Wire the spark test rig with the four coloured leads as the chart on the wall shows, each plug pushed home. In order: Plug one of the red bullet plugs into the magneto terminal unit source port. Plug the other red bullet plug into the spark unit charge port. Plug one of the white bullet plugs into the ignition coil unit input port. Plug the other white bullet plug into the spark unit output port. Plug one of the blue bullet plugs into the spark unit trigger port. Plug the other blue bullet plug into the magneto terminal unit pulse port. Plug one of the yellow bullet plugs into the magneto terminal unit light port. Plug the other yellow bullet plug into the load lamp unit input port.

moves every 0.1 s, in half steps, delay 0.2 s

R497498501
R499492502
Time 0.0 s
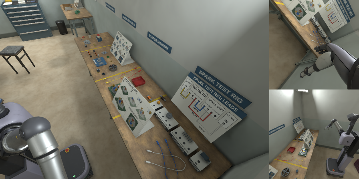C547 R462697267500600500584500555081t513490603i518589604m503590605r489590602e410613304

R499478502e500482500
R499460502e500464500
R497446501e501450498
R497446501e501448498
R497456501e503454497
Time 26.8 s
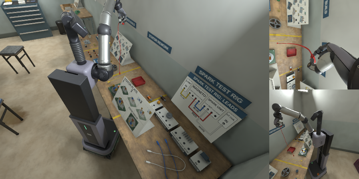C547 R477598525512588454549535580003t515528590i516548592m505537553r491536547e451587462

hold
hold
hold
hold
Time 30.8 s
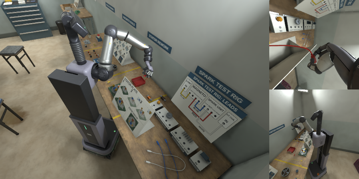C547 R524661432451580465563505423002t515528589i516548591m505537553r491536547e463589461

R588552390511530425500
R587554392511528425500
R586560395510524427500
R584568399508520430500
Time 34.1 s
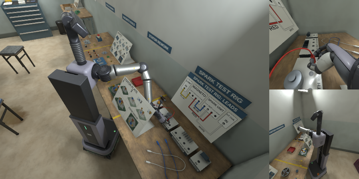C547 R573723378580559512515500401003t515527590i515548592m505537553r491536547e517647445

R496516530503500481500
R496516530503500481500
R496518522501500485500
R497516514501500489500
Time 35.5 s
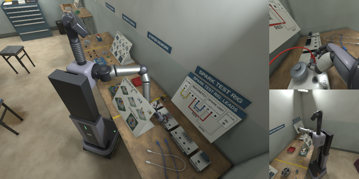C547 R573728384587547513515499401003t515527590i515548592m505537553r491536547e517651444

R497506501
R497508501
R499508502
R499508502t501508497i502492495
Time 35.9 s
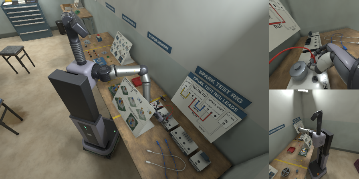C547 R573729384587547513515499401003t515527590i515548592m505537553r491536547e518652444

R499508502t501510496i502490494
R499508502t501511495i502489493
R499508502t501513494i502488492
R499506502t501514493i502486491
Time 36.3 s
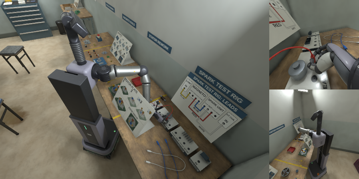C547 R573731384587547513515499401003t515527590i516548591m505537553r491536547e518653443

Rt501515493
hold
R497504501
hold
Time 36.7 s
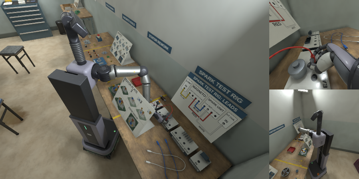C547 R573731384587547513515499401002t515528590i517548591m505537553r491536547e518653442

hold
R499502502t501508497i501492496
R499498502500500500500t500499500i500499500
Rt500498500i500501500
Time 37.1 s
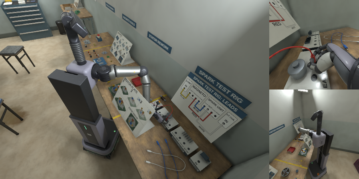C547 R573731384587547513515499401002t515528590i516548591m505537553r491536547e518653442

Rt500497500i500503500
R499496502t500497501i500503500
R499490502t500498500
R499482502t499500500i500503500m500500501r500500501
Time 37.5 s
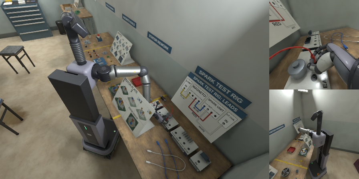C547 R573732384587547513515499401005t516526590i516550592m505537553r491536547e518653442

R499476502i499503500m500499505r500499504
R499476502m500499506r500499504
R497480501i499501500m500499506r500499505
Ri499500500m500500505r500499504
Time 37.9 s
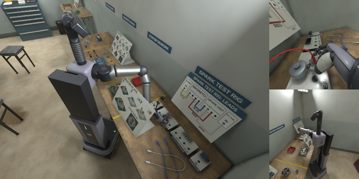C547 R573729384587547513515499401008t515524590i516553592m505537554r491536548e518652444

Rr500499504
hold
hold
Rt500505500i501495500r500500501
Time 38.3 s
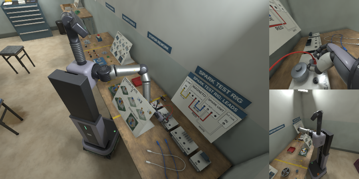C547 R573727384587547513515499401008t515525590i515554592m505536562r491534554e517651445

hold
Ri500495500
hold
hold
Rt500499500i501498499
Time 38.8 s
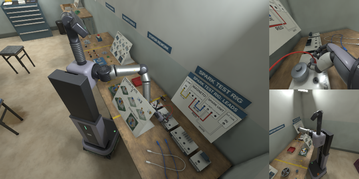C547 R573727384587547513515499401001t515529590i516549592m505536562r491534556e517651445

Rt500504497i501493496m500500499r500500498
Rt500501500i500498499m500500501r501500500
R499500502t501505498i501496498m500500499r500500499
R499502502t500500501i500503501m500500501r500500501
R499508502i499503501
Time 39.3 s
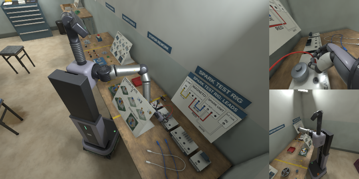C547 R573727384587547513515499401000t515530589i516546590m505536561r492534555e517651445

R500510500t499500502i499503502
R500512500i499502501
R498514499
R497518501
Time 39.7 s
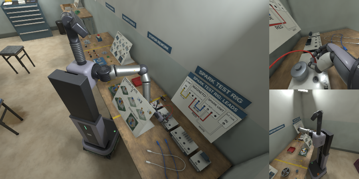C547 R573728384587547513515499401000t515531590i515548591m505536562r492534555e517651444

R499520502i499501502
R499518502t499500499
R499514502
Rt499501499i499502503
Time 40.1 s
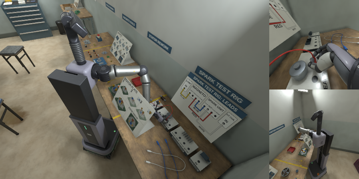C547 R573730384587547513516499401000t515530592i516548591m505536562r492534555e518652443

hold
Rt499502499
hold
R499510502t498492499i497514503
R499504502t498491499i497516503
R499500502t498490499i496517503
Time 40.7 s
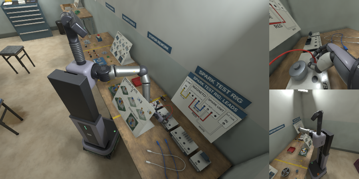C547 R573730384588547513516498401000t515529591i516547590m505536562r492534555e518653442

R500492500t500496500i498508501
R497486501t501500501i500497499
R495484502
R495484502t501501500i501495499
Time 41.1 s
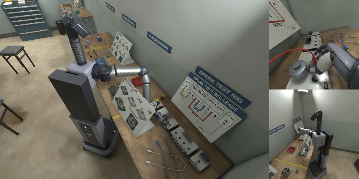C547 R574730384587547513515499401017t513520590i513563593m505536562r492534555e518652443

R494482499
R489472499
R481456497
R479452501500506504500
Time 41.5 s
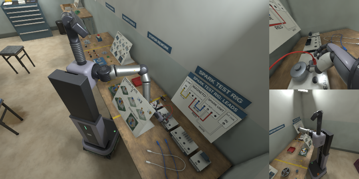C547 R573727384587547513515499401013t514521590i514558592m505536562r492534555e517651444

R483460503501514512500
R488466512502520519500
R486468524503526526500
R480468541505528534500
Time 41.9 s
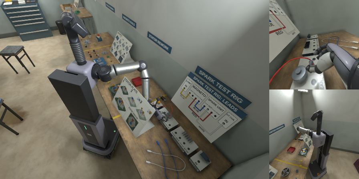C547 R570721384586551510511500401013t514521590i514557592m505536562r492534555e516646449

R470472556510530538500
R461478570515528541500
R454484580519526543500
R448488590520524546500
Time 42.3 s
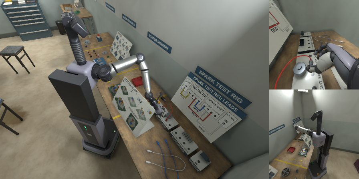C547 R566716390575567499494505400013t514521590i514557592m505536562r492534555e511636460

R443492597522522546500
R438494603522520549500
R434496606524520550500
R428498609523522552500e462462517
